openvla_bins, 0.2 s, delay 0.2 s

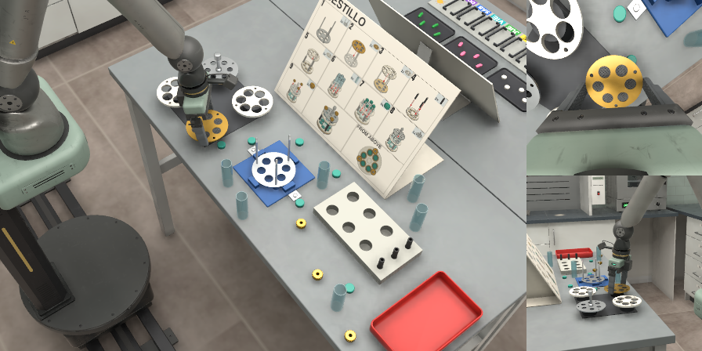R -138 -126 1464, 12 59 80, -6 81 -59, 101. Base. Camera 2004, 0 -59 -81

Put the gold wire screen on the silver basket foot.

144 122 100 128 134 136 223 128 128 128
